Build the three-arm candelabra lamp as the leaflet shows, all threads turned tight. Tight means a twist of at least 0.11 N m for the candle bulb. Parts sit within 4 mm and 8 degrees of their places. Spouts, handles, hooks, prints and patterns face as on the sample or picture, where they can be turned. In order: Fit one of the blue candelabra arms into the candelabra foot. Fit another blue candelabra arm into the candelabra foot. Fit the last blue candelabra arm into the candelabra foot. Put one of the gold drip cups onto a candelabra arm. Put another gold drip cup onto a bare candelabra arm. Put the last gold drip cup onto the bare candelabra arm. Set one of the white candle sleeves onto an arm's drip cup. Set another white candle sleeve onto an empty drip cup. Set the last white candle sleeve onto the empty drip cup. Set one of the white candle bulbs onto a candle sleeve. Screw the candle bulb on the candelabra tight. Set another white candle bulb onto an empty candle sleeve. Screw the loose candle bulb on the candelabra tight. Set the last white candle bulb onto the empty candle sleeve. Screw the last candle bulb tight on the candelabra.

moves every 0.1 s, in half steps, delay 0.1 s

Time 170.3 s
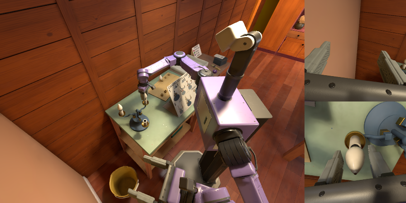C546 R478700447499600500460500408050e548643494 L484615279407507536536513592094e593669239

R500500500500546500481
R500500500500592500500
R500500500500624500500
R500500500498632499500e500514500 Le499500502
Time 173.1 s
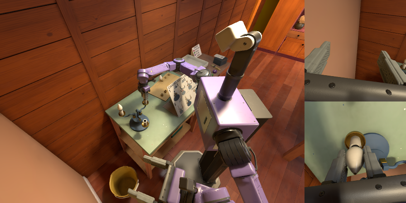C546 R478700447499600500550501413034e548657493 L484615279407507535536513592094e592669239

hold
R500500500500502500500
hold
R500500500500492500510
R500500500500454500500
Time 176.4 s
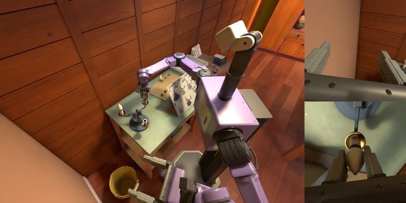C546 R478700447499600500409500542034e548646494 L484615279407507536536513592094e592669239

R502500501500632500500
R502500501500632500500
R500500503499632502500
R502500501499632502500e501514498
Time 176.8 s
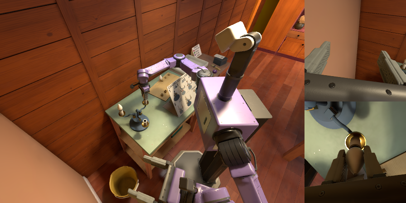C546 R478701447500600500470500595034e548648494 L484615278407507535536513592094e592669239

R502500501500632500500
R502500501500632500500
R502500501500634500500
R500500500500632500500e501516498
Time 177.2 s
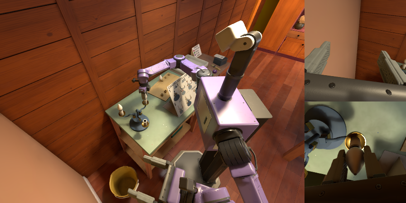C546 R478701447499600500550501587034e548651494 L484615279407507536536513592094e592669239

R500500500500632500500
R500500500498632499500
R500500500498632499500
R500500500498632499500
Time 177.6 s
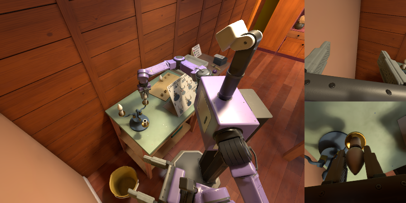C546 R478701447499600500598501521034e548653494 L484615279407507536536513592094e593669239

R500500500500632500500
R500500500500632500500e500520497
R500500500500632500500
R500500500500626500500
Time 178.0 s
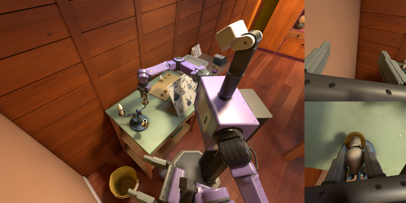C546 R478701447500600501582501442034e547656493 L484615279407507536536513592094e592669239

R500500500499586502500
R500500500499542502500
hold
R500500500500502500500
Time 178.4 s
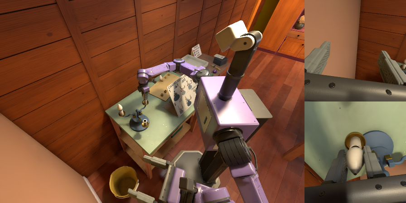C546 R478701447499600500545501411034e548657493 L484615279407507536536513592094e592669239

hold
R500500500500492500510
R500500500500454500500
R500500500500410500500
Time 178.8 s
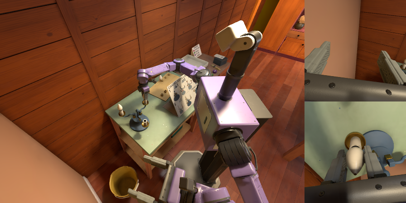C546 R478701447500600500553501415044e548657493 L484615279407507536536513592094e592669239

R500500500500380500500
R500500500500370500500e500486503
R502500501500368500500
R502500501502368501500
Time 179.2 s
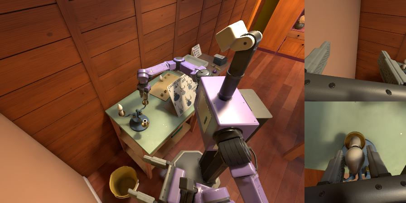C546 R478701447500600500597500476044e548654494 L484615279407507536536513592094e592669239

R500500500502368501500
R500500500503368500500e497488500
R500498500501368498500
R500500500501368498500
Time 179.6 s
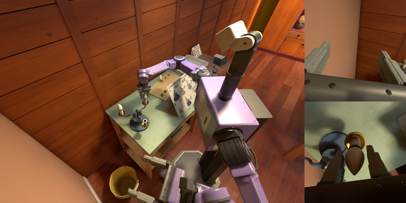C546 R478701447500600501583500556044e548652494 L484615279407507535536513592094e592669239

R500500500500368500500
R500500500500368500500e502494501
R500498500500368500500
R500500500500368500500
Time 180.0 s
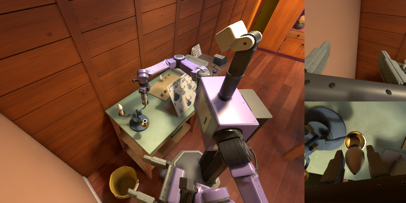C546 R478701447500600500515500599044e548650494 L484615279407507536536513592094e592669239

R500500500500368500500
R500500500500368500500
R500500500500368500500
R500500500500376500500e500496500
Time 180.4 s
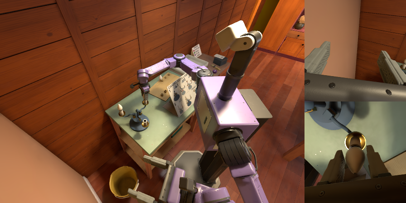C546 R478701447499600500437500578044e548647494 L484615279407507536536513592094e592669239

R502500501500414500500
R500500500500458500500
R500500500
hold
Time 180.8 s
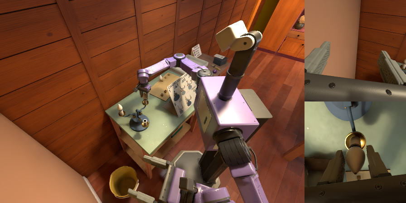C546 R478701447500600500412500548044e548647494 L484615279407507536536513592094e592669239

hold
R500500500500546500487
R502500501500592500500
R502500501500624500500
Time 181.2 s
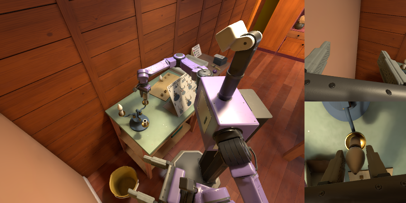C546 R478701447500600500427500568034e548647494 L484615279407507536536513592094e592669239

R502500501500632500500
R500500500500632500500e498512499
R500500500500632500500
R500500500500632500500
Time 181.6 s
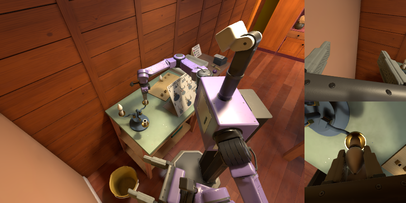C546 R478701447500600500500500600034e548649494 L484615278407507535536513592094e592669239

R499500502500632500500
R500500500500632500500e500516497
R500500500500632500500
R502500501500632500500
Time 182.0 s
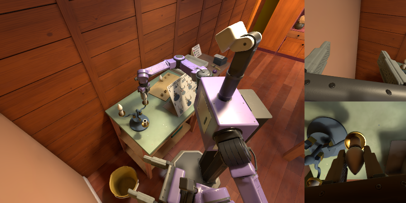C546 R478701447499600500581500559034e548652494 L484615279407507536536513592094e592669239

R502500501500632500500
R502500501500632500500
R502500501500630500500e498518496
R502500501500618500500
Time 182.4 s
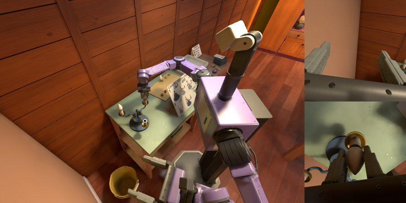C546 R478701447499600500600501491034e548654494 L484615278407507536536513592094e592669239

R502500501500600500500
R500500500500574500500
R500498500500550500500
R500498500500526500500
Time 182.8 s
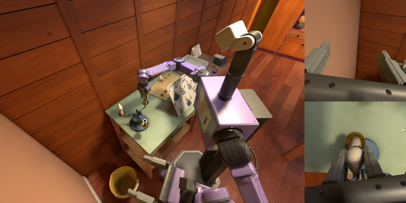C546 R478701447499600500582501443034e548656493 L484615279407507536536513592094e592669239

hold
R500498500500502500500
hold
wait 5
R502496501500520500500
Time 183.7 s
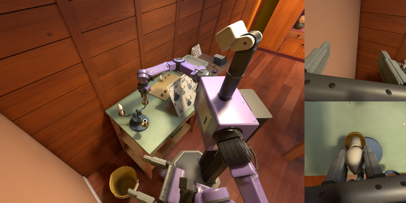C546 R478701447500600500579500439034e548656493 L484615279407507536536513592094e592669239

R502498501500538500500
R502498501500542500500
R502498501500534500500
R502498501500520500500
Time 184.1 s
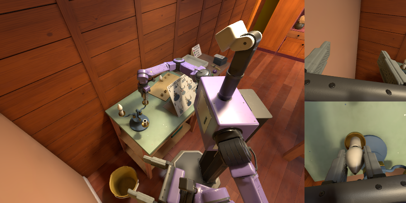C546 R478701447500600500564500423034e548656493 L484615278407507535536513592094e592669239

R500498500500510500500
hold
hold
hold
R502498501500520500500
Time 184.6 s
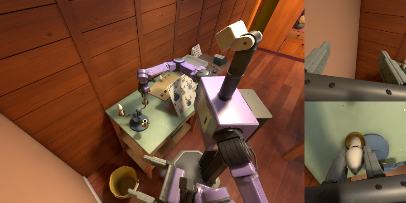C546 R478701447500600500561500421034e547657493 L484615279407507536536513592094e592669239

R502498501500538500500
R502498501500544500500
R502498501500534500500
R499498502502520501500
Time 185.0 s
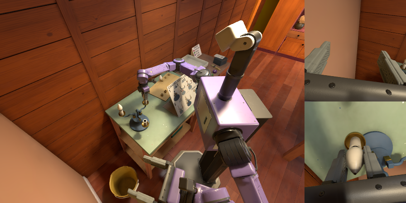C546 R478701447500600500544500410034e548657493 L484615278407507536536513592094e592669239

R499498502502510501500
hold
hold
hold
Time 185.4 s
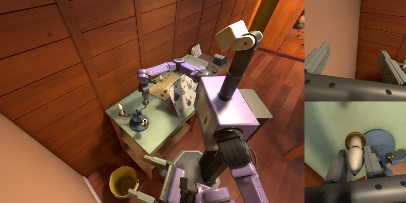C546 R478701447500600500539500408034e548657493 L484615279407507536536513592094e592669239

R499500502500502500514
hold
hold
hold
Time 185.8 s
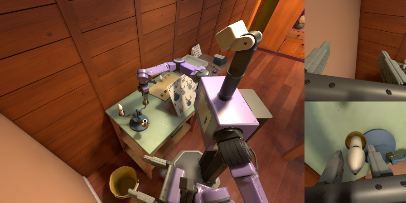C546 R478701447500600500538500408048e547657493 L484615279407507536536513592094e592669239

hold
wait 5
R500494500
R500486500
R502470501499498502500
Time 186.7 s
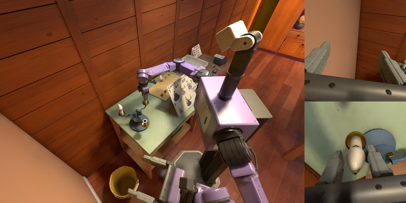C546 R478700447500600500538500408048e547657493 L484615279407507536536513592094e592669239

R503456505500494503500
R512446514502484504500
R520446526502474504500
R532458543503466505500
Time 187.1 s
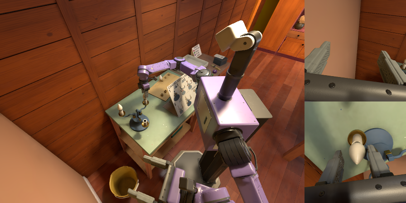C546 R480692449498600501546502411048e550653495 L484615278407507536536513592094e592669239

R542472556505460504500
R546490567506456505500
R548502571505454507500
R547514573507454508500
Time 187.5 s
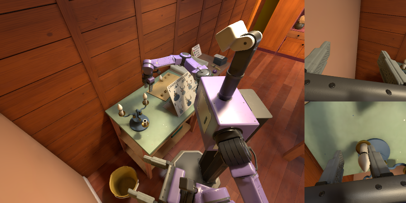C546 R488689461494600503568506427048e563647500 L484615279407507536536513592094e592669239

R547520573508454506500
R546522574509454505500
R543524575509456505500
R540526578509456505500
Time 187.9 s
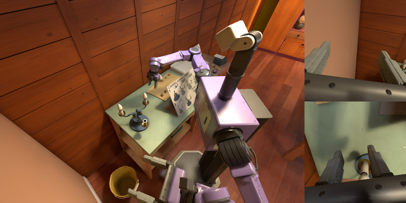C546 R496692474488599505586513450048e580639501 L484615279407507536536513592094e592669239

R538528578509456505500
R536526580509454505500
R535526579511456506500
R533526580512456504500
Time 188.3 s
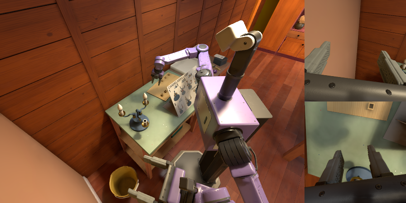C546 R502697489483598507596518477048e594633499 L484615279407507536536513592094e592669239

R531526580513456503500e545476485
R527526582513456503500e537478486
R527526582515456504500
R524526583515456504500
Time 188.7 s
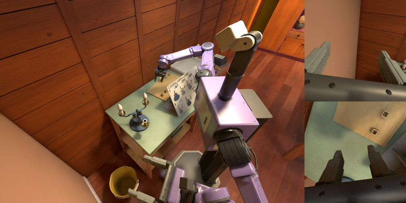C546 R508702503479597509598521505048e601630497 L484615279407507536536513592094e592669239

R523526584515456504500
R520528585515456504500
R517526585516456502500
R516526586516456502500e503500500
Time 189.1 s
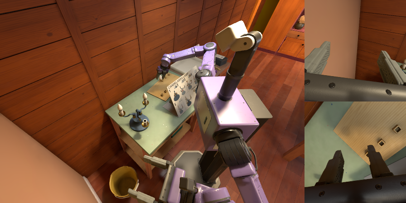C546 R511707519474596512592521534048e604630496 L484615279407507536536513592094e592669239

R514526585517456501500e496502502
R511528586519456502500e492504504
R508526586519456502500
R508528586519458502500
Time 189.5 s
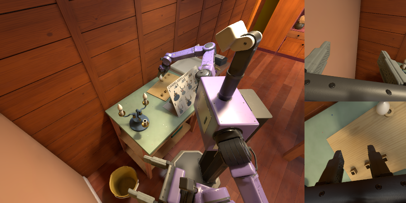C546 R513712534469594514578517560048e603631496 L484615279407507536536513592094e592669239

R506528586519458502500
R504532585522458502500
R501534580522458502500
R500540571520460501500
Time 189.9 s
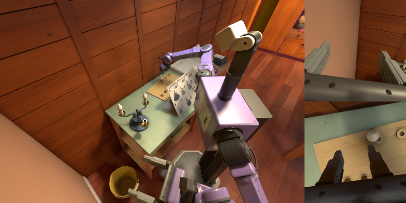C546 R514719551463592516557508582048e599636498 L484615279407507536536513592094e592669239

R499540563518464499500
R498536547516472500500
R499528530512480502500
R499516514507488501500
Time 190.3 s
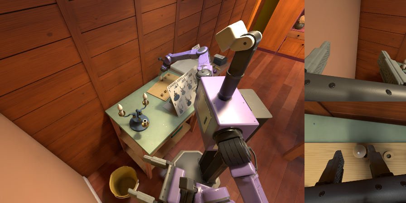C546 R514725559461590517543501590048e594640500 L484615279407507536536513592094e592669239

hold
hold
hold
hold
R500510500
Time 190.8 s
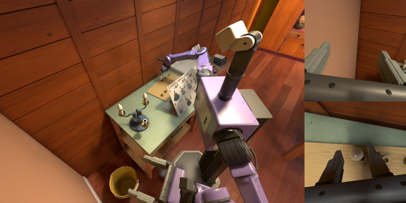C546 R514725560460590518541500591048e593641500 L484615279407507536536513592094e592669239

R501522498
R500542497
R500556497
R498562499499500502500
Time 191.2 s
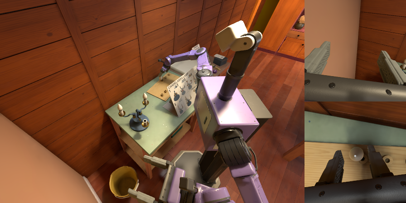C546 R514730560460590518541500591048e591642501 L484615279407507536536513592094e592669239

R500558500
R502542501
R503526500
R500512500
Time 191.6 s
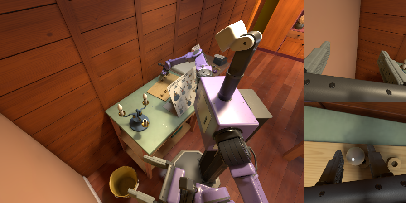C546 R514740560460590517541501591048e587645501 L484615279407507536536513592094e592669239

hold
hold
hold
R501500498500500500483
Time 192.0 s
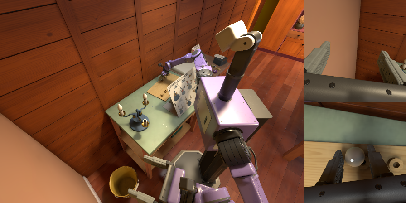C546 R514741560460590517541500591048e586645501 L484615279407507536536513592094e592669239

hold
hold
hold
hold
hold
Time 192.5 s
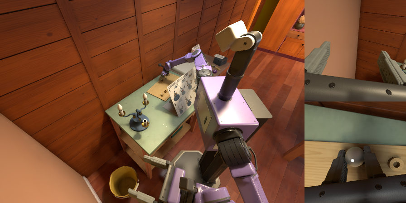C546 R514741559460590517541501591034e586645501 L484615279407507536536513592094e592669239

R500494500500500500496
R500484500
R497468498
R491452493500498500500e520480498 Le500498500
R476436481500494500500
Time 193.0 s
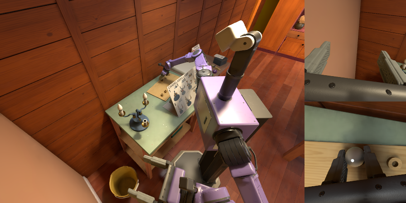C546 R514738559460590517541500591034e589644501 L484615279407507535536513592094e592669239

R461426469501492498500
R439428452500490500500
R424436438500488500500
R414450424500486500500
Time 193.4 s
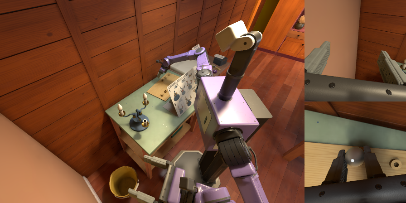C546 R506725553459590516536500593034e591641501 L484615279407507535536513592094e592669239

R409460418502484501500
R408468409502486501500
R411472406500486500500
R415474402500486500500
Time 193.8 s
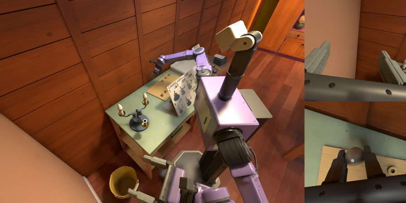C546 R490718538458590513527499596034e586642501 L484615279407507535536513592094e592669239

R419476400500486500500
R424476396502486501500
R429476393500486500500
R435474389500484500500
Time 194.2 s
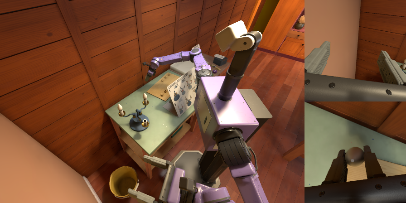C546 R474713517457590509518499598034e578644502 L484615279407507535536513592094e592669239

R440474386500484500500
R445474382500486500500
R452476380500486500500
R459474378500486500500
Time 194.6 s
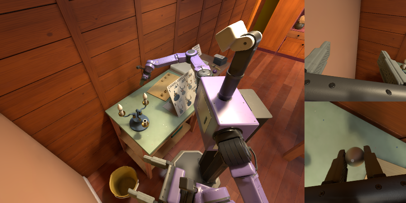C546 R464709499456590505510499600034e570645501 L484615279407507535536513592094e592669239

R467474377502486501500
R475474373502486501500e457510489
R484474372500486500500e457512489
R492476371500484500500
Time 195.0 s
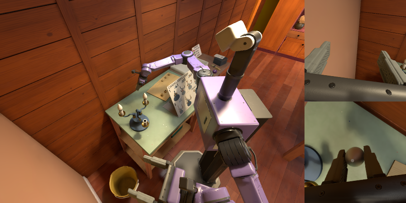C546 R458704473456590502500498600034e562647499 L484615279407507535536513592094e592669239

R497474372500484500500
R504474373500486500500
R511474373500486500500
R519476372500486500500
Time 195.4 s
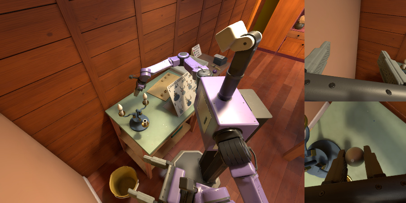C546 R458699453456590499492497600034e553647497 L484615279407507535536513592094e592669239

R524476373500486500500e452504480
R530476376500486500500e449506475
R534478376500486500500e445508469
R541480377500486500500e443502465
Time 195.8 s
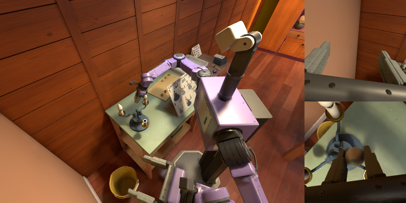C546 R463695430456590495483497598034e544648492 L484615279407507535536513592094e593668239

R546484378500486500500
R549488380500484500500
R551494385500484500500
R548504400500486500500
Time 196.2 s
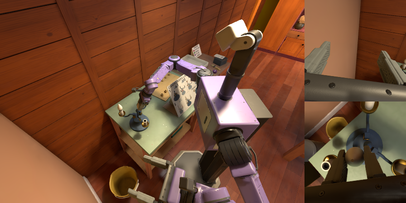C546 R472692405456590491473496596034e533648485 L484615279407507535536513592094e593668239

R541510420500490500500
R528514446
R518512468500496500500
R508508486
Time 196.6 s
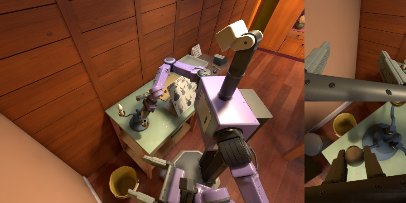C546 R478694393457590489468496595034e527649479 L484615278407507535536513592094e593668239

R504504495
hold
hold
R500504500
R500508503498500499500
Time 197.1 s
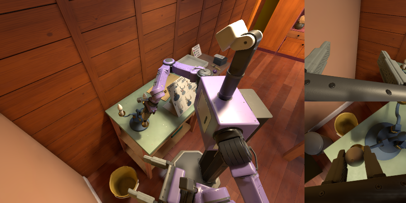C546 R478695393457589489468496595034e527649479 L484615279407507536536513592094e593668239

R500514503
R500518503
R500522503
R499522502
